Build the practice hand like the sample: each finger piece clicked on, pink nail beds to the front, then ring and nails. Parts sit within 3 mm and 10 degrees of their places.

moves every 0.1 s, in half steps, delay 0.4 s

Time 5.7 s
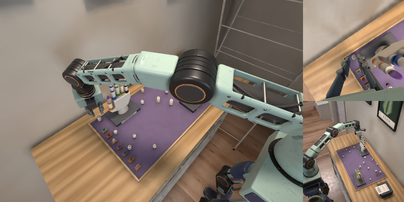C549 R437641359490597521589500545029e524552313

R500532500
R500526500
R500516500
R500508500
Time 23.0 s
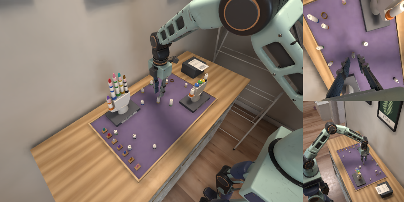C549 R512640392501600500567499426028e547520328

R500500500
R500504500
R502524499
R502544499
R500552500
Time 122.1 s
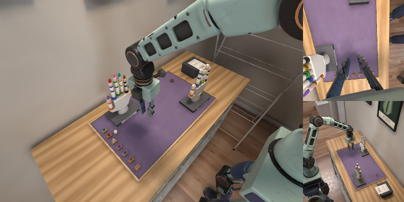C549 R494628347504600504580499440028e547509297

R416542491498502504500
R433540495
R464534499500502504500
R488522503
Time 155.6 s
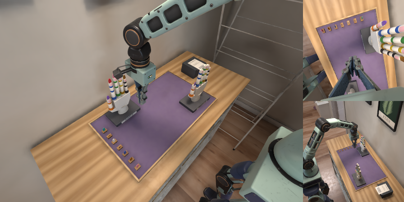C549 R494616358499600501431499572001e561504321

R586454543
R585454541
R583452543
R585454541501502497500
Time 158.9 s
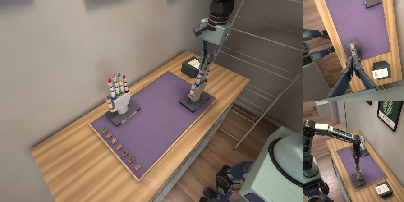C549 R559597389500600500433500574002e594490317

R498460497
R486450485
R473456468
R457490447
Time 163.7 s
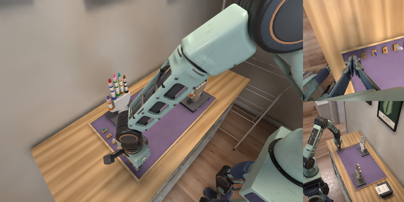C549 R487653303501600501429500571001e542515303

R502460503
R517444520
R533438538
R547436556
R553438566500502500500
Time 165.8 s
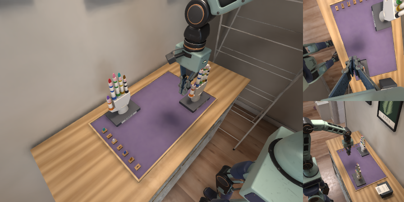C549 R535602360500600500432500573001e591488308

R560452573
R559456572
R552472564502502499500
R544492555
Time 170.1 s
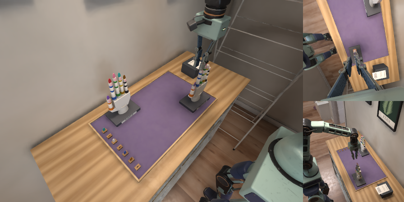C549 R549590379501600500433500574015e595488311

R435546434
R434548432e460510499
R435546434
R435546434499498503500
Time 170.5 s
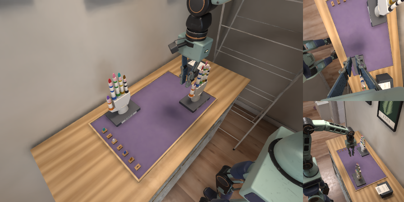C549 R535601365501600501432500574015e590489311

R436546436
R435548434
R434548432500498500500
R434548432
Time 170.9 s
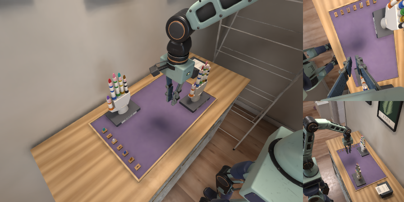C549 R520611350501600500432501573015e581491312

R435548434
R436548436
R436550436499498503500
R438552438
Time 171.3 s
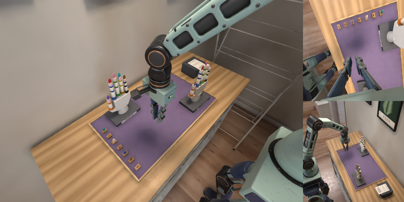C549 R506622336501600500431500572015e569496312

R441556440
R449558449
R468548468
R487536487
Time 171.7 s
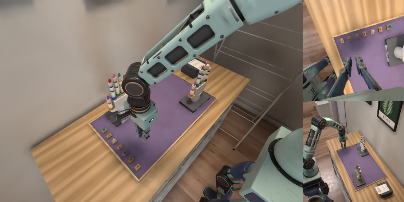C549 R492632321501600501430500571015e556504310

R499518498499498503500
hold
R501498502500500500500
hold
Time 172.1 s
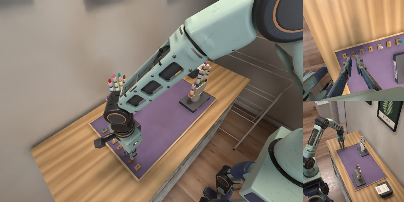C549 R481645311501600501430500571015e544514307

hold
R500512500
R500524500
R500526500
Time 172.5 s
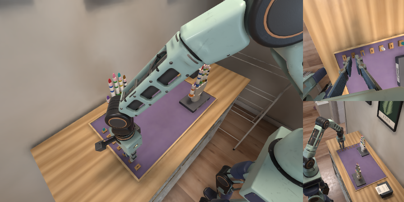C549 R481647310500600500429500571015e543515307

R500524500
R500516500
R500508500
R500504500
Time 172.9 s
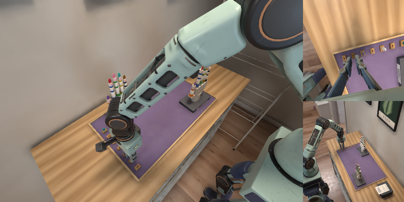C549 R481649310500600500429500571015e541516307

R500502500500500500485
hold
hold
hold
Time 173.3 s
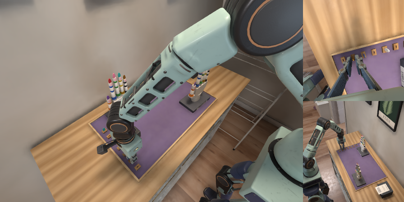C549 R481653310500600500429500571015e540518307

hold
hold
hold
hold
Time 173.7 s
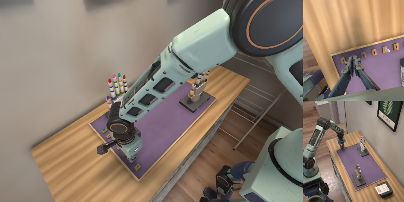C549 R481653310500600500429500571002e540518307

hold
hold
hold
R500480500
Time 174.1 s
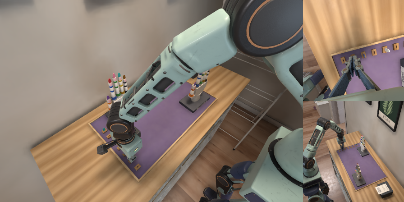C549 R481653310500600500429500571001e540518307

R505458504
R526442515
R549438526
R569438535
R579442543
R583444550499502498500
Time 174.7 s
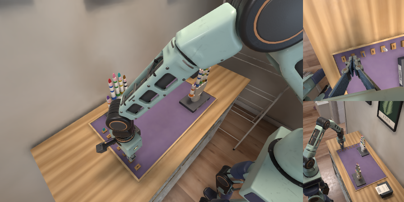C549 R481649311500600501429500571001e542516307

R582446552
R580450554e572460495
R580450556501502497500
R578450557
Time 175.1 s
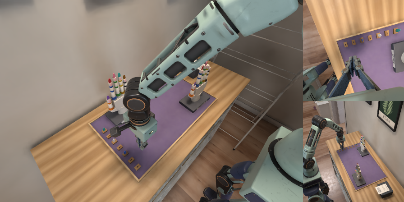C549 R495636318499600501429499571001e556503309

R576450561
R575448564
R575448567
R570450567502502499500
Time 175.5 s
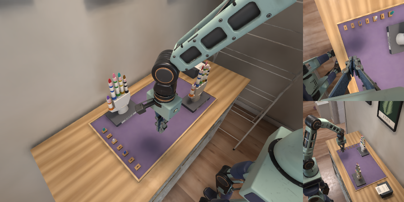C549 R513624329499600500430500572001e574493309

R567452569
R566450572
R564450573499502498500
R564450576
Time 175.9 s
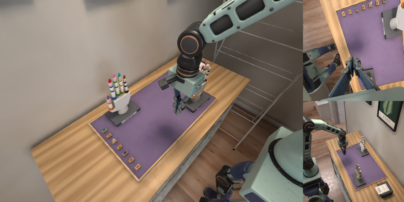C549 R530613343500600500431500572001e588488306

R560450578
R557450580
R557450580
R556450583501502497500
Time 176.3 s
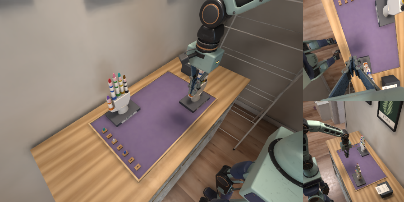C549 R545601358499600500432500573001e596486304

R553454585
R547466584502502499500
R543486577
R534526566
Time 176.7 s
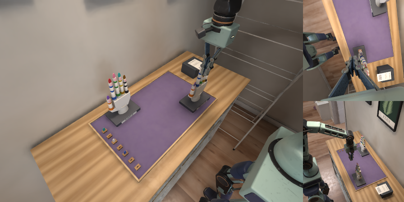C549 R558590376500600499432500573001e599486306

R526560552
R515564531
R505546511
R500524500
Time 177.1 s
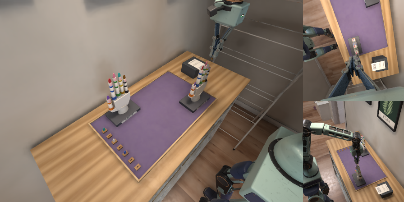C549 R569583394500600499433501574001e597488315

hold
R500498500500502500500
R500498500
hold
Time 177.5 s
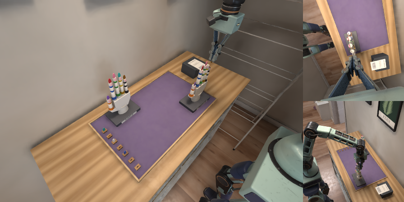C549 R573594401500600499433501574001e595492323

R500504500
R500514500
R500526500
R500524500
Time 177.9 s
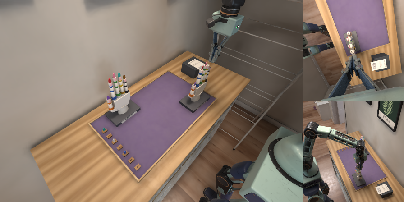C549 R573595401501600500434501575001e595492323

R500516500
R500510500
R500510500
hold
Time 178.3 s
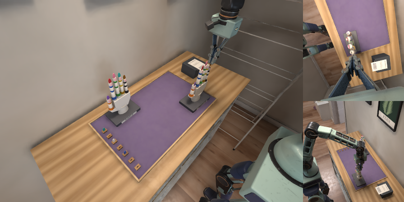C549 R573598401501600500434501575001e594492324

hold
hold
hold
hold
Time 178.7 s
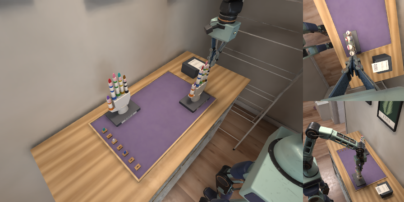C549 R573601401501600500434501575001e594493325

R500504500
R500508500
R500508500
R500504500500500500510
R500502500500500500509
hold
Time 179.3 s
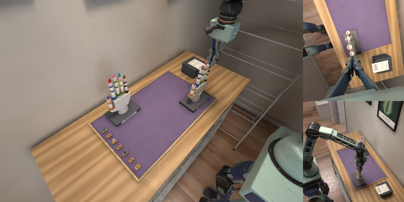C549 R573602401501600500434501575001e594493326

hold
R500496500
R500480500
R496458498
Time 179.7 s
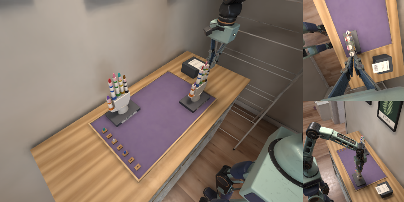C549 R573603401501600500434501575011e593493326

R486432490
R474418476500498500500
R453430459
R435454444
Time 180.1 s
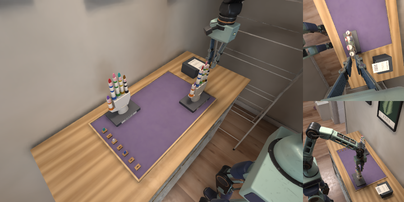C549 R573601401501600500434501575015e594493325

R424492439
R420520439500498500500
R419536442
R419540442
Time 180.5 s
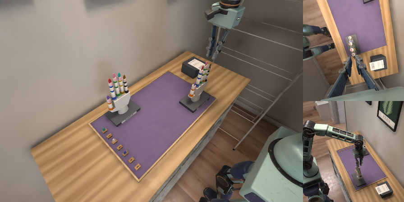C549 R567586396500600500433500574015e595490317

R418542445498498501500
R417544450
R418544452
R415546451
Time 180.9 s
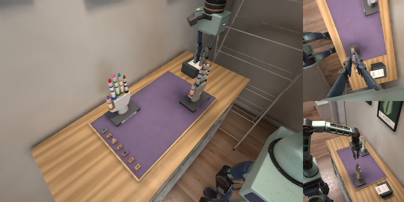C549 R549588383501600501432500574015e593489313

R416544456
R414546457
R411546459501498502500
R412544461
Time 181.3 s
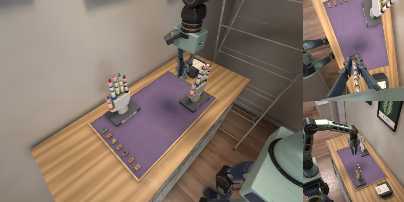C549 R531597372501600500432500573015e586491314

R411544463e434534508
R411546466498498501500e433538506
R410546469
R409546472
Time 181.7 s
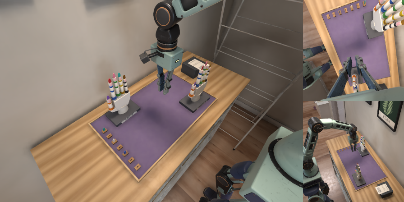C549 R512608362501600501431500573015e575496318

R409544472
R408544473
R406546478501498502500
R407548483
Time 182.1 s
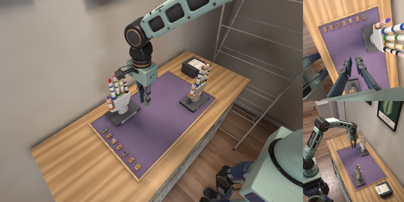C549 R492618355501600500430501572015e559505320

R408548484
R407550483
R414554487500498504500
R424556491
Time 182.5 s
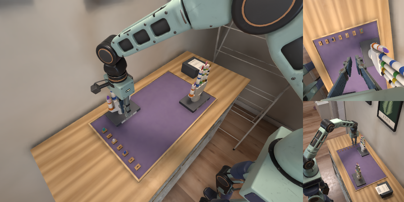C549 R472628349502600500430501571015e544519321

R450548496
R478538499501500502500
R494518501
hold
